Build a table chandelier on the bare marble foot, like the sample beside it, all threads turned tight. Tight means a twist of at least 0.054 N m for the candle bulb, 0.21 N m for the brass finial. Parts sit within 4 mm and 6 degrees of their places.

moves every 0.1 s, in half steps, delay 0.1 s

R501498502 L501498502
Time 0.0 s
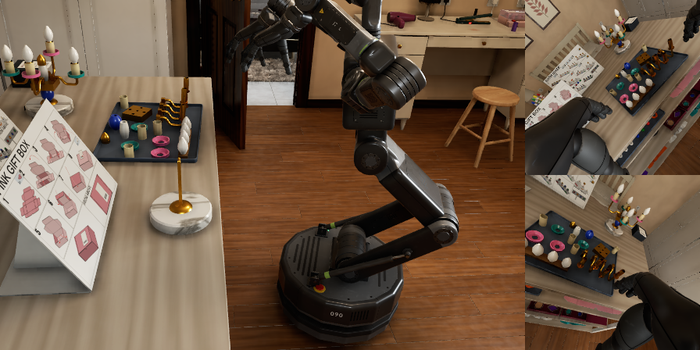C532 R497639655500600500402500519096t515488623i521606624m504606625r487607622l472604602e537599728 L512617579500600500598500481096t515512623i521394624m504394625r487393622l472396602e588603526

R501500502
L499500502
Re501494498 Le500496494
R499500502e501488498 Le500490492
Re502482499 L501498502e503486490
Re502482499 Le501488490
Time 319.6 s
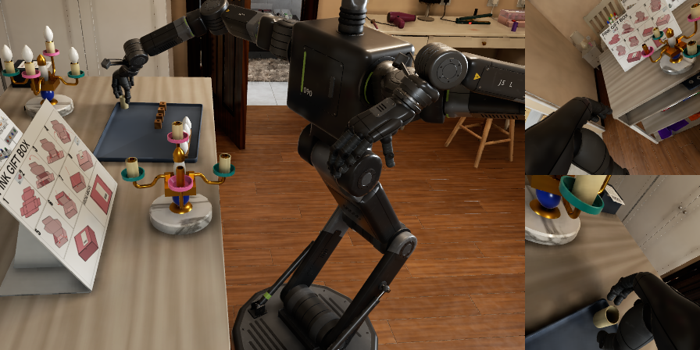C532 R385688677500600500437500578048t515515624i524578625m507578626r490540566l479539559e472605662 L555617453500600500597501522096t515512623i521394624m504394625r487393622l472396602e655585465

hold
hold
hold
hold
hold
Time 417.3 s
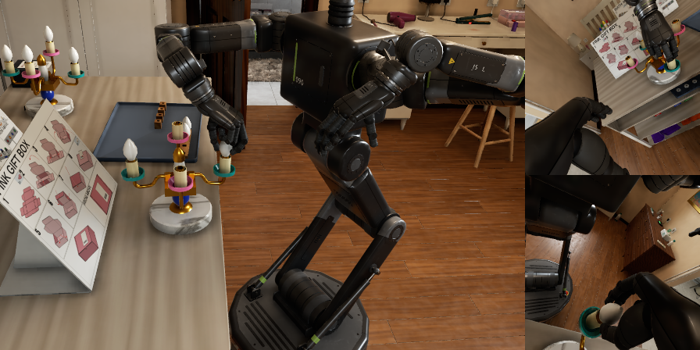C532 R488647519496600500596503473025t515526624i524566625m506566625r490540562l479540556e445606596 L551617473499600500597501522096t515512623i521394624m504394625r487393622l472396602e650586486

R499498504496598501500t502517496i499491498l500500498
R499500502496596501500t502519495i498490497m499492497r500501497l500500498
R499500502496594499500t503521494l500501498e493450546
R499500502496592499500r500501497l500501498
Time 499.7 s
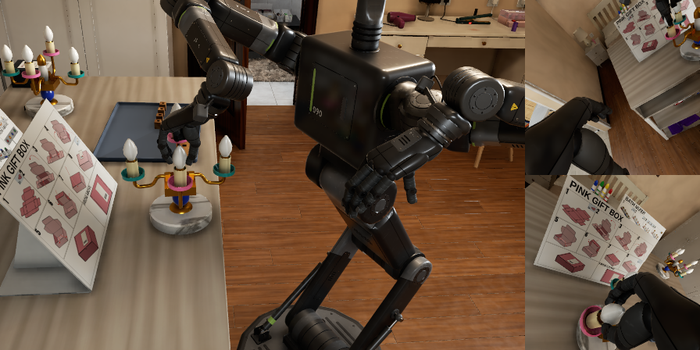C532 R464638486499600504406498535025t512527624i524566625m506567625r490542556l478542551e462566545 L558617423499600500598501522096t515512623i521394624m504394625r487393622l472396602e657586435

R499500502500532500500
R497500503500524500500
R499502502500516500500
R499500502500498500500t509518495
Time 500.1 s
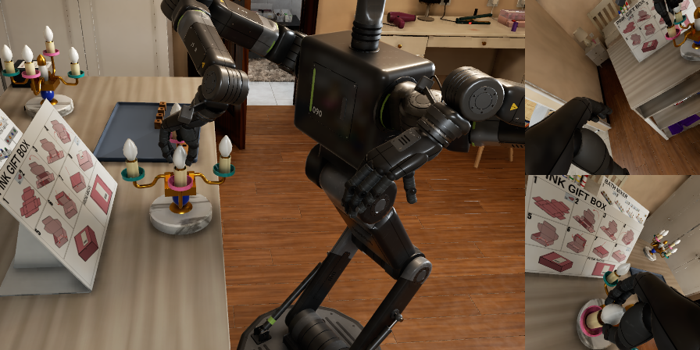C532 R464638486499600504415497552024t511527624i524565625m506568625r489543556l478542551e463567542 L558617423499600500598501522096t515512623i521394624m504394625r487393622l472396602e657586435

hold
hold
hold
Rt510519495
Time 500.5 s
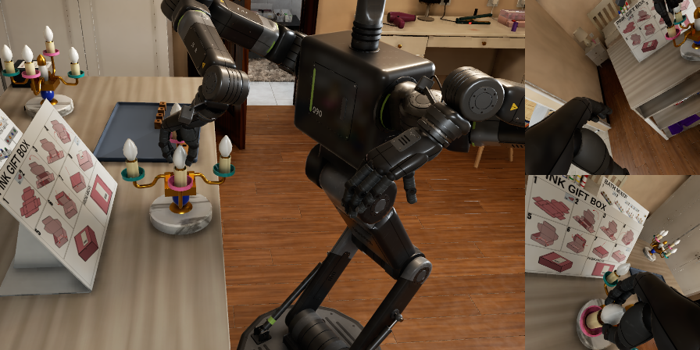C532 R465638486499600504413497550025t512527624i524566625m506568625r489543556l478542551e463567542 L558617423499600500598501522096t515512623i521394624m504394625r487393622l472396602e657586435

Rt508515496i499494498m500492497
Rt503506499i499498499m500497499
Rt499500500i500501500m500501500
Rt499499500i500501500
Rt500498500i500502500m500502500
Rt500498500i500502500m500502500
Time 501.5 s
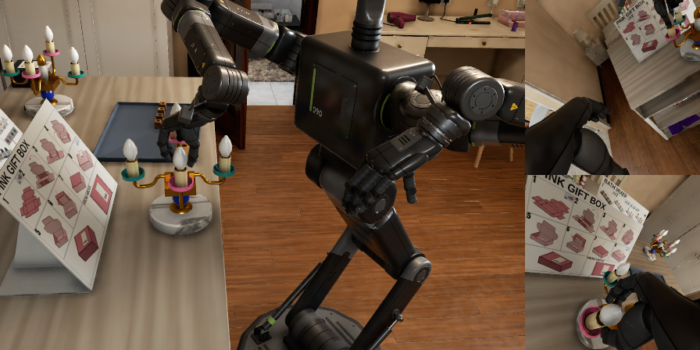C532 R465638486499600504414497550044t512518624i524576625m506577626r490542558l478541553e463567542 L558617423499600500598501522096t515512623i521394624m504394625r487393622l472396602e657586435

Rt502484500i499516500m500515500l500499504
Rr500500502l500500503
hold
Ri500501500r500500502l501500502
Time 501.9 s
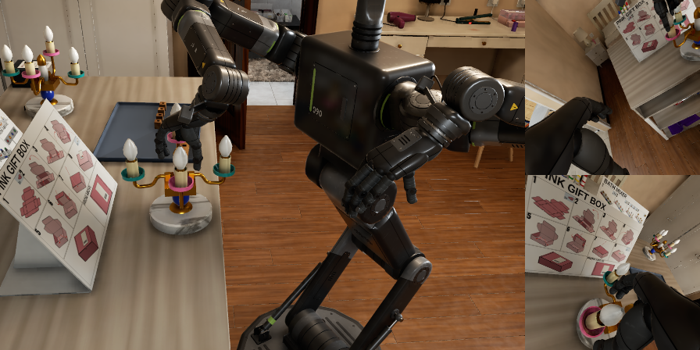C532 R465638486499600504414497550080t515500624i523594625m506594626r490541563l478539558e463567542 L558617423499600500598501522096t515512623i521394624m504394625r487393622l472396602e657586435

Rr500500502
Rr500500502
R497498501
R497490501r500499501
R499478504r500499501
R508470513e513470511
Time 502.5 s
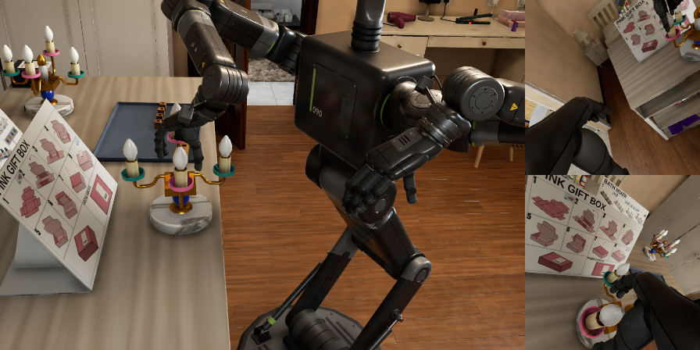C532 R464636486499600504414497550080t515499624i523594625m506594626r490541565l479539559e463566542 L558617423499600500598501522096t515512623i521394624m504394625r487393622l472396602e657586435

R523466526498500499500e522454518
R541460543e524446529
R554454555498500499500e534432538
R561452564e555412545
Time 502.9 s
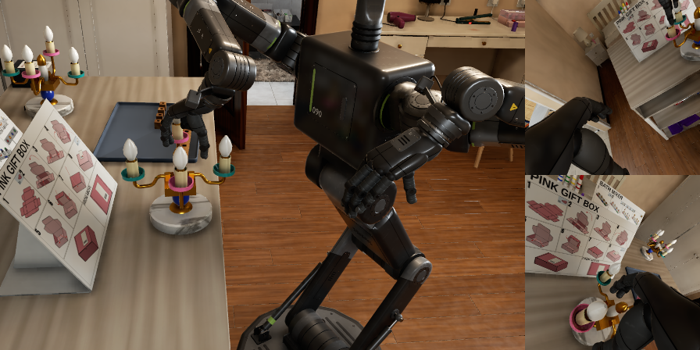C532 R470629491499600503413498550080t515499624i523594625m506594626r490540566l479539559e468556548 L558617423499600500598501522096t515512623i521394624m504394625r487393622l472396602e657586435

R566452570499500497500e572402551
R570454571499500497500e564422555
R570454571499500497500e545446557
R564460567499500497500
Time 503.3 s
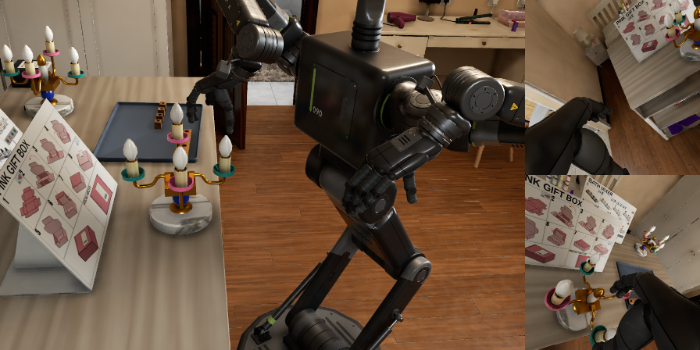C532 R484620505499600501413499550080t515499624i523594625m506594626r490540566l479539559e480540559 L558617423499600500598501522096t515512623i521394624m504394625r487393622l472396602e657586435

R557466563499502497500
R547480551
R534490536498500499500
R519498521
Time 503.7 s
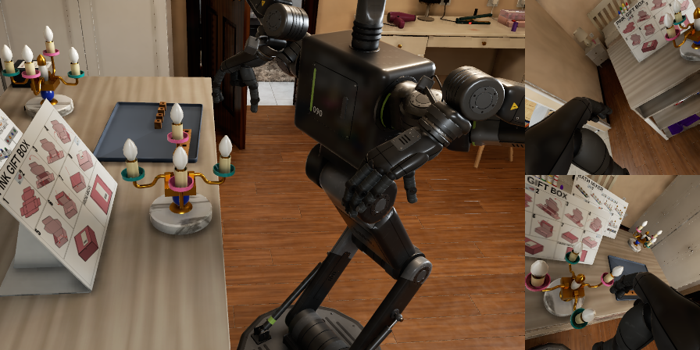C532 R495615516500600500414500551080t515499624i523594625m506594626r490540566l479539559e484536567 L558617423499600500598501522096t515512623i521394624m504394625r487393622l472396602e657586435

R504500508501500498500
hold
hold
hold
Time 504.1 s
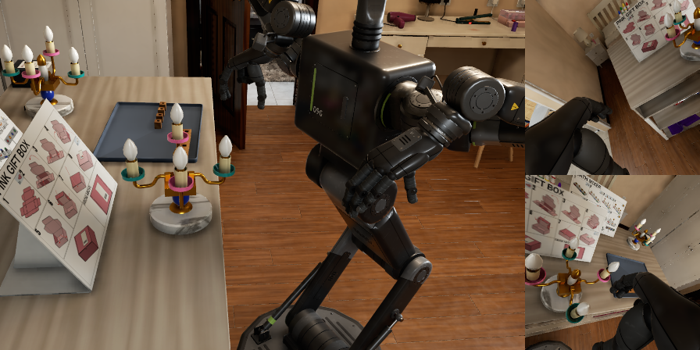C532 R497615518500600500414500551080t515499624i523594625m506594626r490540566l479539559e484536567 L558617423499600500598501522096t515512623i521394624m504394625r487393622l472396602e657586435

hold
hold
R496498501
hold
hold
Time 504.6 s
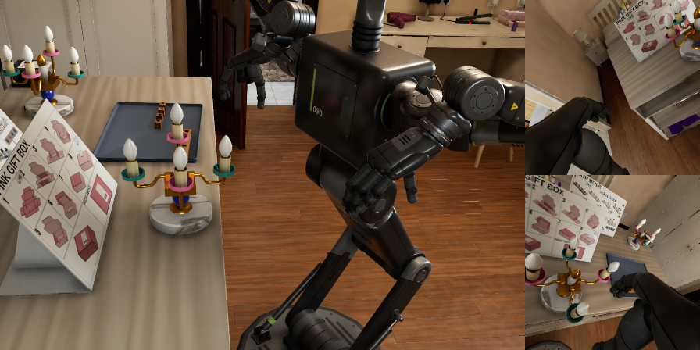C532 R497614518500600500414500550080t515499624i523594625m506594626r490540566l479539559e484536567 L558617423499600500598501522096t515512623i521394624m504394625r487393622l472396602e657586435

hold
hold
hold
hold
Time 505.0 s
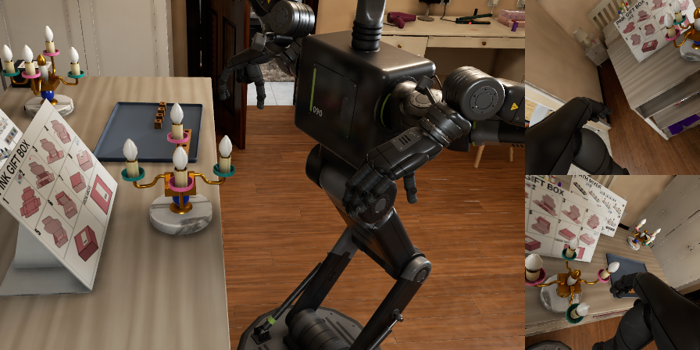C532 R497614518500600500414500551080t515499624i523594625m506594626r490540566l479539559e484536568 L558617423499600500598501522096t515512623i521394624m504394625r487393622l472396602e657586435

hold
hold
hold
hold
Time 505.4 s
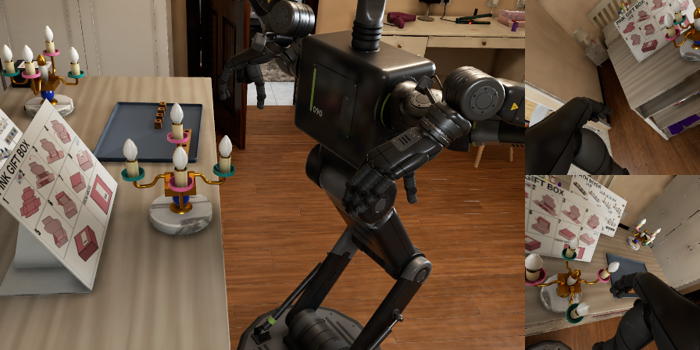C532 R497614518500600500414500551080t515499624i523594625m506594626r490540566l479539559e484536567 L558617423499600500598501522096t515512623i521394624m504394625r487393622l472396602e657586435

done
